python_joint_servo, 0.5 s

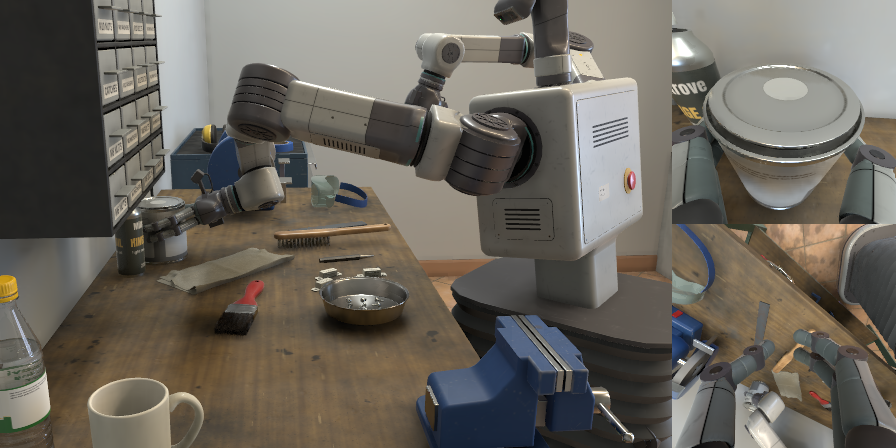R joints 138 55 -110 118 -70 72 66, 458 -121 202, 24 24 -94, -97 12 -22, 20, tips 0 -19 146, 12 18 147, -12 18 147. L joints -62 143 52 90 -147 83 25, 731 391 71, 66 68 -31, 72 -69 0, 97, tips 0 57 147, 12 -57 148, -12 -58 148. Torso joints 219. Camera -420 1184 453, 62 -74 -27, -77 -64 1
right.servo_j([2.415, 0.952, -1.923, 2.064, -1.227, 1.253, 1.149])
right.gripper.move(0.020)
right.move_thumb(0.000, -0.019, 0.146)
right.move_index(0.012, 0.018, 0.147)
right.move_middle(-0.012, 0.018, 0.147)
left.servo_j([-1.085, 2.493, 0.915, 1.577, -2.571, 1.448, 0.429])
left.gripper.move(0.097)
left.move_thumb(0.000, 0.057, 0.147)
left.move_index(0.012, -0.057, 0.148)
left.move_middle(-0.012, -0.058, 0.148)
torso.move(0.219)

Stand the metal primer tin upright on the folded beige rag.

right.servo_j([2.416, 0.953, -1.923, 2.066, -1.228, 1.253, 1.150])
left.servo_j([-1.059, 2.485, 0.915, 1.597, -2.559, 1.457, 0.417])
left.gripper.move(0.081)
left.move_thumb(0.000, 0.019, 0.142)
left.move_index(0.012, -0.028, 0.148)
left.move_middle(-0.012, -0.028, 0.148)
